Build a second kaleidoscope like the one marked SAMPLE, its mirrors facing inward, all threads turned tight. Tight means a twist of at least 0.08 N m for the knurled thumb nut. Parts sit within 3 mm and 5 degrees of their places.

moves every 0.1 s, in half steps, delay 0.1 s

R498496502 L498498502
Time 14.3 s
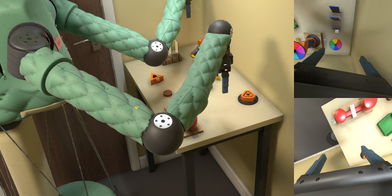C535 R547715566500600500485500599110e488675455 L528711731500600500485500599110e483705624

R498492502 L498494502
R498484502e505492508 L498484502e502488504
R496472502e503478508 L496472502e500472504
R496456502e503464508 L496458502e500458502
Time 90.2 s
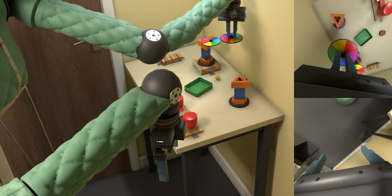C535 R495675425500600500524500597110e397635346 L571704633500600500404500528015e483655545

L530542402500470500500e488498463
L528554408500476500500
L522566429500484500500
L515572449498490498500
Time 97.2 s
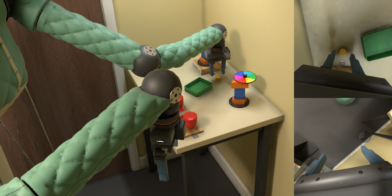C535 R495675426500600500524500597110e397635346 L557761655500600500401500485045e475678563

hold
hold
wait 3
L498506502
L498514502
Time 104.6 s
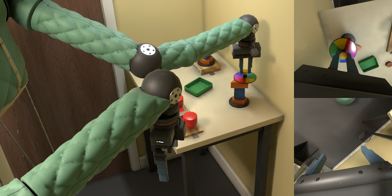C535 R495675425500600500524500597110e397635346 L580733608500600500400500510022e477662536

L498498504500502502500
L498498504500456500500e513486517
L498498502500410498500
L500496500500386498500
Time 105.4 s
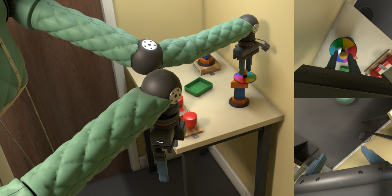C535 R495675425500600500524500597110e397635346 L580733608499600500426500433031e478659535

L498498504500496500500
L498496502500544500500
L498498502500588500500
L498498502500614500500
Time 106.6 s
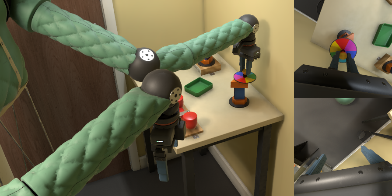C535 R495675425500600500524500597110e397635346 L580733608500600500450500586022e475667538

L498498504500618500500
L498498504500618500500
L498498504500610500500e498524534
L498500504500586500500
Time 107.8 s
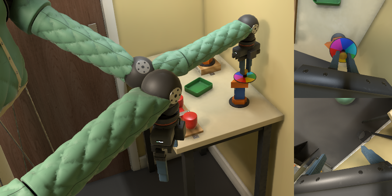C535 R495675425500600500524500597110e397635346 L580733609499600500591501541022e470679545

L498500502498612500500
L498498504498592500500
L498498504500562500510
L498498502500534500509
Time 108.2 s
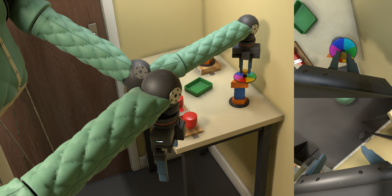C535 R495675425500600500524500597110e397635346 L580733609499600500596501472022e468685550

hold
hold
hold
hold
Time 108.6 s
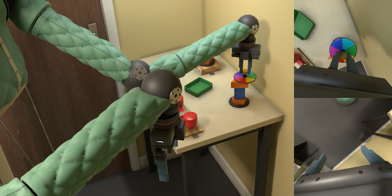C535 R495675425500600500524500597110e397635346 L580733609499600500593501463023e467687552

hold
hold
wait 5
L498498502500458498500e516478497
L498498502500416498500
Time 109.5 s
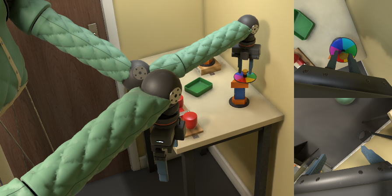C535 R495675425500600500524500597110e397635346 L580733609499600500594501465031e467687552

L498496498500394500500
L498494502502390500500e523462489
L498496502502392500500
L500496502500390500500
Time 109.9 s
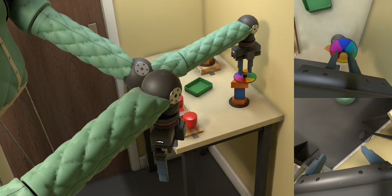C535 R495675425500600500524500597110e397635346 L580733608499600500593500537031e469681546

L498498504500390500500e520466497
L498496504500392500500
L498498502502390500500
L498498502502390500500
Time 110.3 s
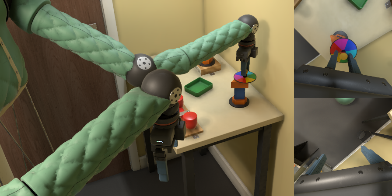C535 R495675425500600500524500597110e397635346 L580733608499600500541500591031e472675542

L498498502500390500500e520468503
L498496502500392500500
L500496502500390500500
L498498502500392500500e516474507
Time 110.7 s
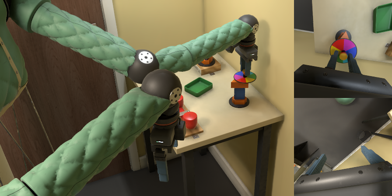C535 R495675425500600500524500597110e397635346 L580733608499600500466500594031e474670539

L498498504500390500500
L498496502502392500500
L496498502502390500500
L498496502500390500500e515474511
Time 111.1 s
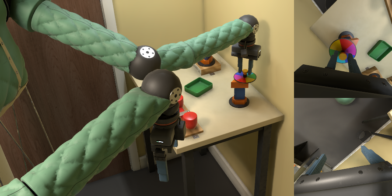C535 R495675425500600500524500597110e397635346 L580733608499600500410499543031e476665537

L498496504500388500500
L500496502500390500500
L498498502502392500500
L498498502502398500500e511482513
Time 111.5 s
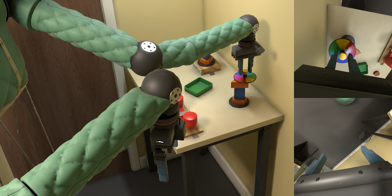C535 R495675425500600500524500597110e397635346 L580733608499600500406499467031e477660536

L498498502500420500500
L498496502500452498469
L498498504500476500500
L498500502500498500500
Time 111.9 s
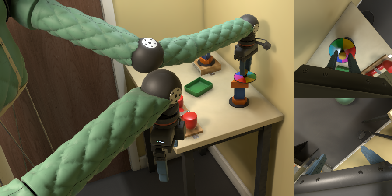C535 R495675425500600500524500597110e397635346 L580733608499600500433500426031e478657535

L498498504500544500500
L498498504500588500500
L498498504498612500500e498520524
L498498502498618500500
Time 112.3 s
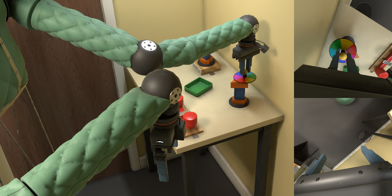C535 R495675425500600500524500597110e397635346 L580733608499600501410500456022e478659535

L498498502498620500500
L498498502500616500500e498524526
L498498504500616500500
L498498502498618500500
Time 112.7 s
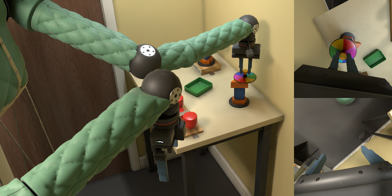C535 R495675425500600500524500597110e397635346 L580733608500600500408499538022e476663536

L496498504498618502500e498522530
L498498502500616500500
L498498502500618500500
L498498504500618500500e498524532
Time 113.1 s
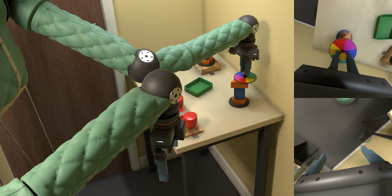C535 R495675425500600500524500597110e397635346 L580733608500600500466500594022e474668538

L498498504498618502500
L498498504498618500500
L496498504500618500500e496526534
L496498502500618500500
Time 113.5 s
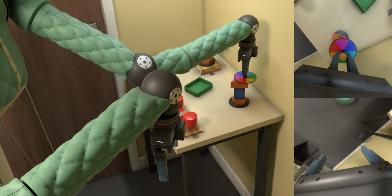C535 R495675425500600500524500597110e397635346 L580733608500600500547500588022e472674542

L498498502500618500500
L498500504498618500500e497524540
L498498504498620500500
L498498502500616502500
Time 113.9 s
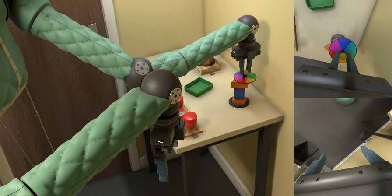C535 R494675425500600500524500597110e397635346 L580733608500600500597500524022e470681545

L498500502500592500500e500514534
L498500504498566500510
L498498502498536500509
hold
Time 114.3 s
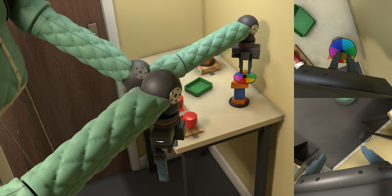C535 R495675425500600500524500597110e397635346 L580733608500600500594500466031e468685550

hold
L498498502500500500500
hold
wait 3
L498496502500458500500
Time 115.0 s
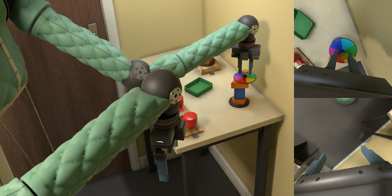C535 R495675425500600500524500597110e397635346 L580733608499600500593501463031e467686550

L498496502500414500500
L498496502500392500500e523462487
L498498502502392500500
L498498502502392500500
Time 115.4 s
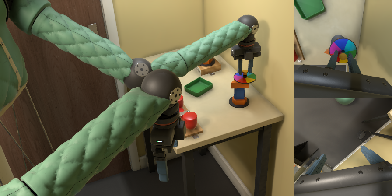C535 R495675425500600500524500597110e397635346 L580733608499600500598501520031e469682547

L500496502502390500500e520464495
L498496504500390500500
L500496502500392500500
L496498504500390500500e518470501
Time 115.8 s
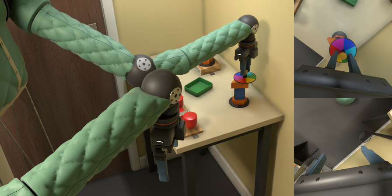C535 R495675425500600500524500597110e397635346 L580733608500600500556500583031e471676543

L498496502502392500500
L498498502502392500500
L498498502500392500500e518470505
L500496504500390500500
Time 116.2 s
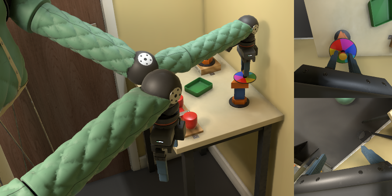C535 R495675425500600500524500597110e397635346 L580733608499600500483500598031e473671539

L498496502500390500500
L498498504502392500500
L498498502500390500500e515476509
L498498502500392500500
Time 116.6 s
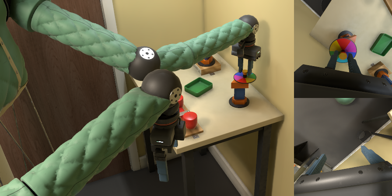C535 R495675425500600500524500597110e397635346 L580733609499600500419499558031e475666537

L498496500500390500500
L498498502502392500500e513480513
L498496504502392500500
L498496502500392500500
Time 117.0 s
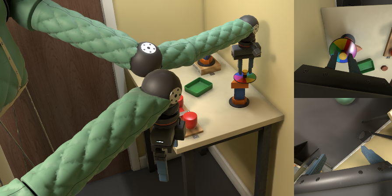C535 R495675425500600500524500597110e397635346 L580733608499600500401499484031e477661536

L496498504500398500500
L498498502500422498500e511488515
L500498502500448498469
L498498502500474500500
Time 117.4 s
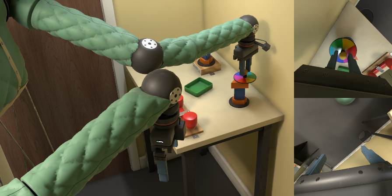C535 R495675425500600500524500597110e397635346 L580733608500600500430500429031e478658535

L498498504500498500500
L498498504500544500500
L498498504500588500500
L496498504500614500500e500520524
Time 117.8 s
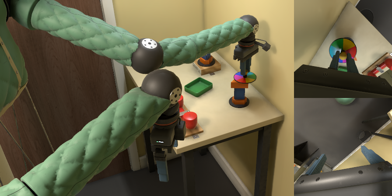C535 R495675425500600500524500597110e397635346 L580733608500600500421500438022e478658535

L498498502500618500500
L498498502500620500500
L498498502500620502500
L498498504498618502500e500522530
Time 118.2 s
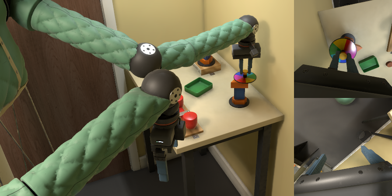C535 R495675425500600500524500597110e397635346 L580733608500600501401500517022e477662536

L498500502498616502500
L498498502498618500500
L496498502500618500500e498522526
L496498504500616500500
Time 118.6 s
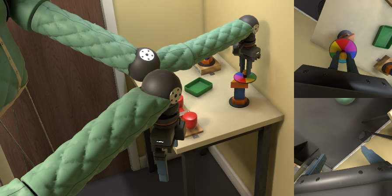C535 R495675425500600500524500597110e397635346 L580733608499600500447500585022e475667538

L498498502500618500500
L498500504498620502500
L498500504498618502500e498520534
L498498504500616500500
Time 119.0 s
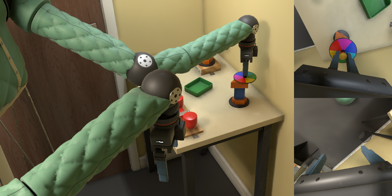C535 R494675425500600500524500597110e397635346 L580733608499600500526500596022e473673540

L498498502500618500500
L496498502500618500500
L496498502498618500500e498524538
L498498504498616500500
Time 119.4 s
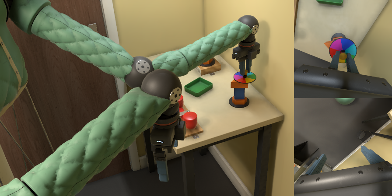C535 R495675425500600500524500597110e397635346 L580733608499600501589500545022e470679544

L498500504498616500500e499518540
L498500504500592500500
L498498502500564500510
L498498502500534500509
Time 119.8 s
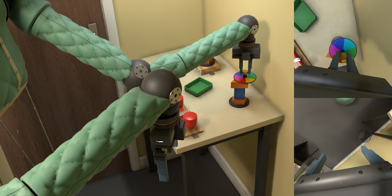C535 R495675425500600500524500597110e397635346 L580733608500600500597500475022e468684548

L498498502500514500500
hold
hold
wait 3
L498498504500454500500
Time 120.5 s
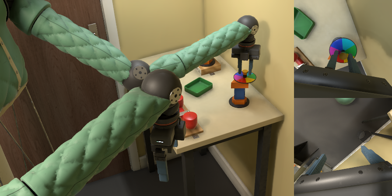C535 R495675425500600500524500597110e397635346 L580733608499600500594501465031e467686550

L498498504500408500500e523466491
L500496502500386500500
L500496500500380500500
L498496502502382500500e521462491
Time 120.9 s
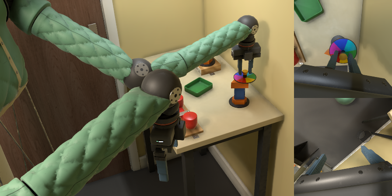C535 R495675425500600500524500597110e397635346 L580733608499600500599501516031e469682546

L496498502502384500500
L498496502500384500500
L498498502500380500500e520466501
L500496502500380500500
